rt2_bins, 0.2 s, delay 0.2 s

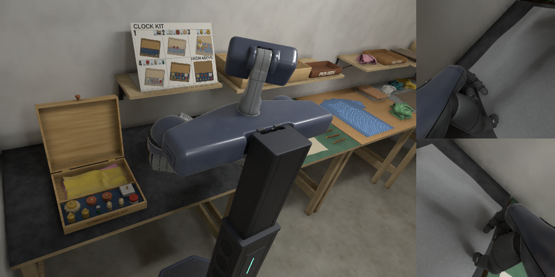R 622 -338 23, 2 1 -100, 100 9 2, 24, tips 15 20 124, 15 74 125, 7 43 74, -10 41 66, -22 39 60. L 630 -127 23, 2 0 -100, -98 19 -2, 24, tips 15 -20 124, 15 -74 125, 7 -44 75, -10 -40 66, -21 -39 60. Base. Camera -476 520 996, 64 -50 -59, -52 -84 15

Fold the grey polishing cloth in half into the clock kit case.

0 128 129 125 128 128 128 191 128 128 128 128 128 128 128 128 128 128 128 128 128 128 128 128 128 125 128 128 128 190 128 128 128 128 128 128 128 128 128 128 128 128 128 128 128 128 128 128
